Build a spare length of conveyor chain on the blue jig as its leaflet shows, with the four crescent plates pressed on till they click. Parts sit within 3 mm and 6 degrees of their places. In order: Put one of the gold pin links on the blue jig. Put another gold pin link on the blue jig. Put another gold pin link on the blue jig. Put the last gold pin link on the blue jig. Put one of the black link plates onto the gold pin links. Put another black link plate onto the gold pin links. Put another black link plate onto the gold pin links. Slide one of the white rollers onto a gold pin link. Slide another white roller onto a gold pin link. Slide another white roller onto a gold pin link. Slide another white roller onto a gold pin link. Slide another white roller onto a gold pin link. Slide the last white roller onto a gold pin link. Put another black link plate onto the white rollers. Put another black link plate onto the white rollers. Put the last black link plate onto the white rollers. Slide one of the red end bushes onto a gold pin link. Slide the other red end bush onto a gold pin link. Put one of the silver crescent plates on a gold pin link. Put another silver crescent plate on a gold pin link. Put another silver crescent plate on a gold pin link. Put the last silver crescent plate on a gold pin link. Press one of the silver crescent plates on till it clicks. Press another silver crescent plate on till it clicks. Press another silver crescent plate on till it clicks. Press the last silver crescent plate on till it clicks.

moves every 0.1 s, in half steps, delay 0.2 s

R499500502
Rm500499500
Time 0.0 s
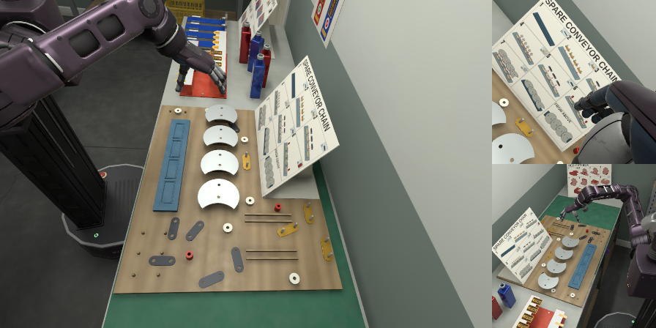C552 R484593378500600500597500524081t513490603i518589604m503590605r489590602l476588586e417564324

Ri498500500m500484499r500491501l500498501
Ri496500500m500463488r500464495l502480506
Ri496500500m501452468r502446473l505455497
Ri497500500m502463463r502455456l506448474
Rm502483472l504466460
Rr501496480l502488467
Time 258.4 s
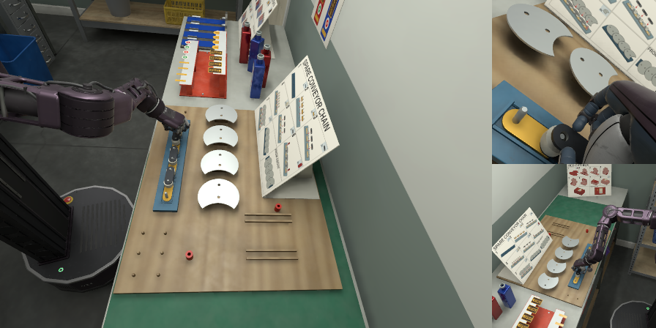C552 R458665410499600508600501501011t514522591i515554592m505538553r491536547l482535543e433589346

R497504501
hold
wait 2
Rt500503498i501496498
Rt501500500i500499500
Rt500498500i500502500
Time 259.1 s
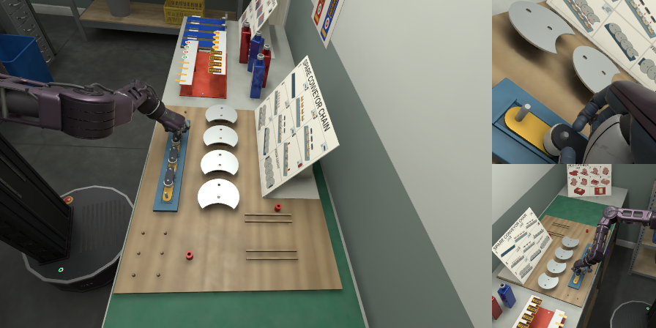C552 R458665410499600508600501501011t514522591i515554592m505538553r491536547l482535543e433590346

Rt499495501i499504500
Rt499493501i499508500m500499502r500500501l500500501
Rt499496500m500499506r500497503l501498502
Rt500498499m500498506r500498505l500498504
Rm500499506r500499503l500499503
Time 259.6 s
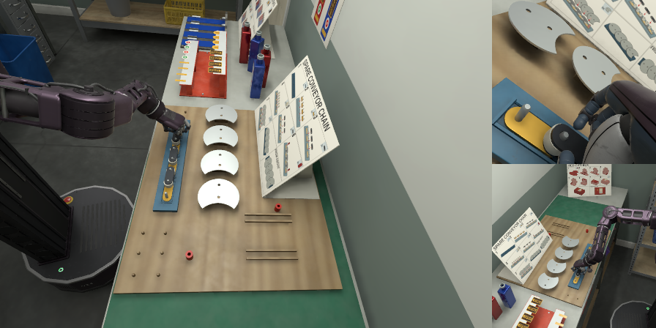C552 R458665410499600508600501501020t513516592i514561592m505537555r491535548l482535544e433590346

R497496501m500500504r500500502l500500502
R497490501m500501503r500500502l500500503
R497480501l500500502
R497470501r500500502
R497464501m500500501r500500502l501500501
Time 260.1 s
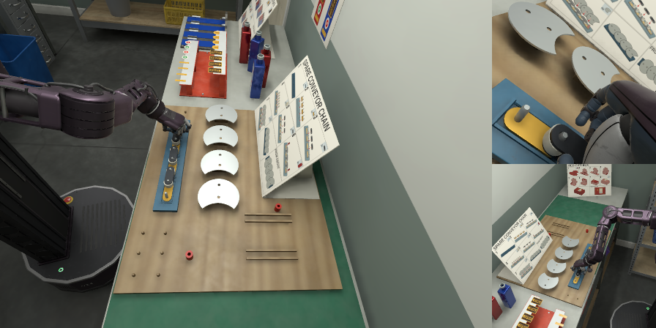C552 R458664410499600508600501501021t513516591i514562592m505536561r492534552l482533548e433589345

R497466501e502476494
R497476501r500500502e502482501
R499488502l500500501e501490498
Re501494498
R497498501
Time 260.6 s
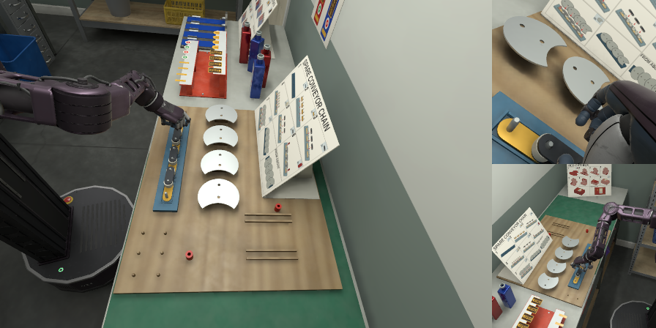C552 R458657410499600508600501501021t513516591i514562592m505536562r492534555l482533549e434585344

R497498501
hold
Ri500501501
Rt501496506i499506507
Rt501487512i499516512
Rt500478512i499521511
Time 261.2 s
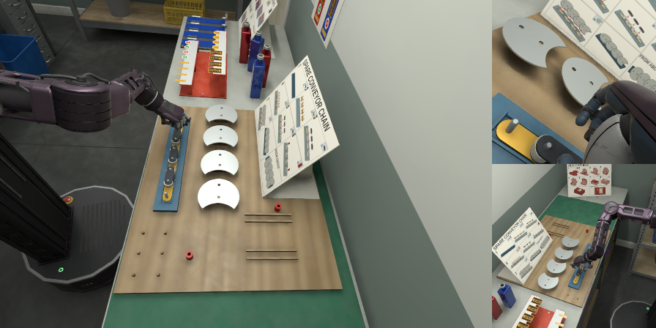C552 R458657410499600508600501501021t513516591i514563593m505537563r492534556l482533550e434584344

Rt500478507i501517506
Rt499486502i501511500
Rt499493499
hold
hold
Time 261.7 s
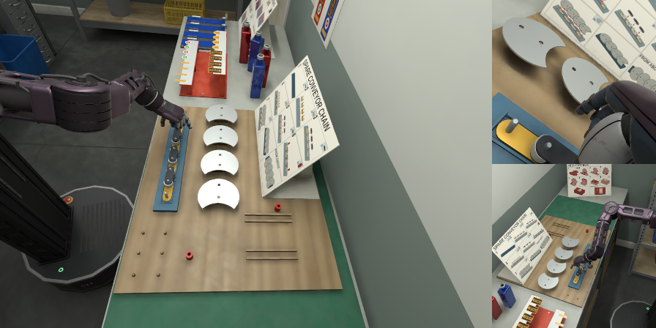C552 R458657410499600508600501501059t513491604i513588604m505537563r492534556l482533550e434584344

R503494477t499516501i499488501
R511490448i500488501
R516486420498500499500t500515501i500488501
R519486404t500511500i500488500e485482413
R521486394498500499500t500513500i500487500e477480406
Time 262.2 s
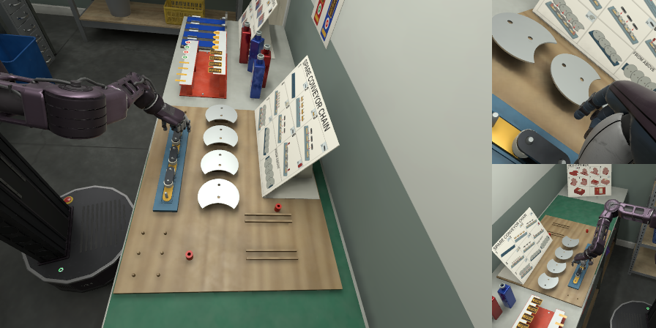C552 R460655400499600507600501501039t512505605i513577605m505537563r492534556l482533550e433583335

R524488391498500499500t500512500i500488500e470480402
R522492390496500500500t500501500i500499500e465486409
R522494390t500504499i500495499m500500499r500500499l500500499e460488414
R524496391498498499500t500498500i500499500m499500500r501500500l501500500e455492416
R524496391496498498500t500504499i500493499m500500499r500500499e453494421
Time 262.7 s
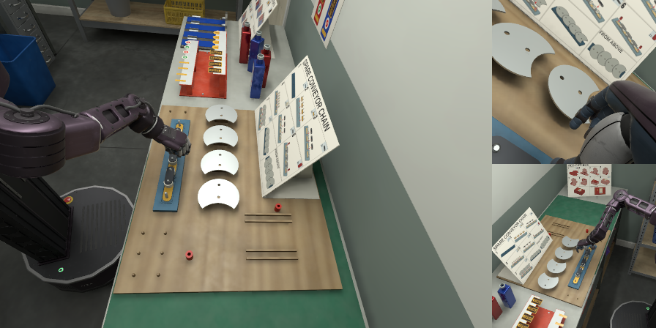C552 R466653372499600505600501501023t512515605i513565605m505537562r492534555l482533550e424578311

R524496391t500502500i500498500m500500501r500500501e450498429
R524498393t500504500i500497500m501500500r499500500e447506436
R522500390498500499500t500499500i500501500m500500501
R522500390496500498500t500504500i500496500m500500499
R524500391496500500500t500499500i500501500m499500500
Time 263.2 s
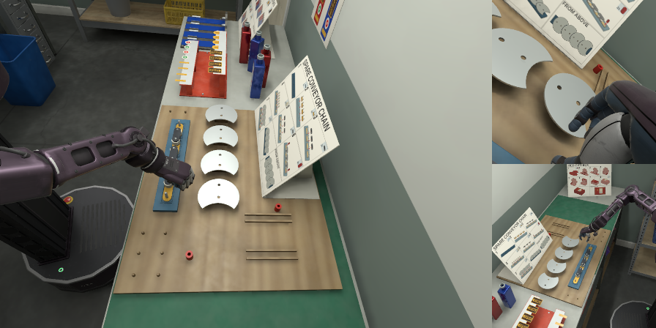C552 R473653340500600503600500502017t513519604i513560605m505536562r491534555l483533550e411579293

R524502397t500505500i500496500m500500499
R520502406498500499500t500498500i500501500m500500501
R518504416
R517508425496500498500
R515510435t500499500
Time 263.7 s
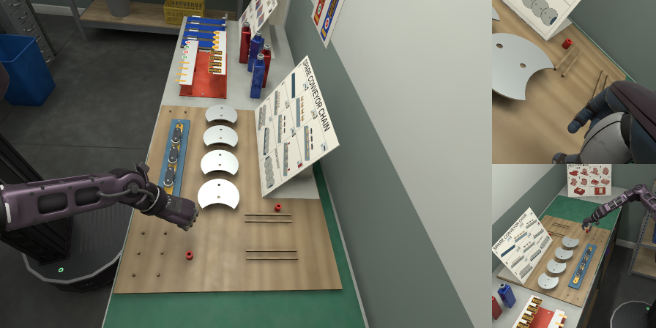C552 R479654315500600502600500502016t513519604i513559605m505536562r491534555l482533550e402579286

R512508446
R508506460
R504502480
hold
R499498502
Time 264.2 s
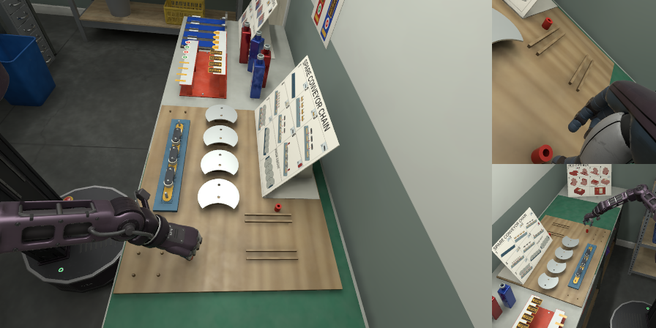C552 R481656304500600501600500503017t513518604i513560605m505536563r491534555l482533550e401580285

hold
R499500502
R499508502
R498518504
R498528504
R501532503
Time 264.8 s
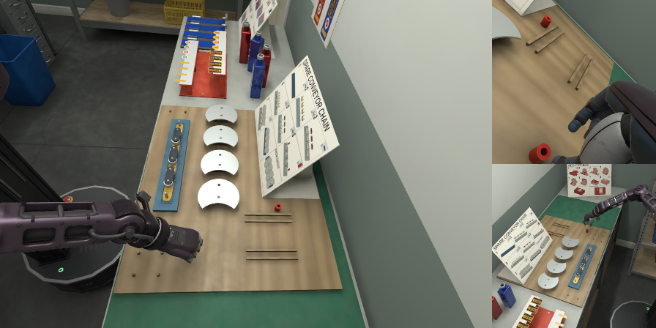C552 R482658304500600500600500503017t513518604i513560605m505536563r491534555l482533550e402581286

R501534503
R499532502e511522509
R499528502
R497524503
R498518504
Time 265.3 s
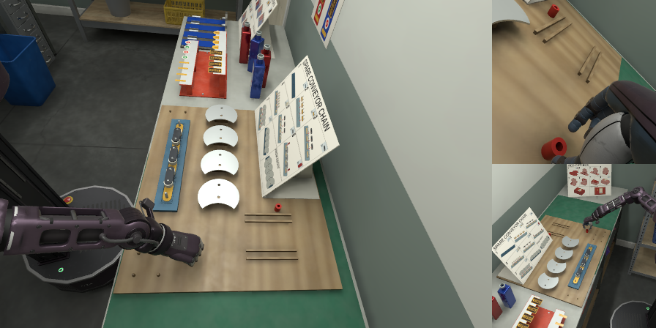C552 R482667304500600500600500503017t513518604i513560605m505536563r491534555l482533550e405585288

R497514501
hold
R497502501
hold
hold
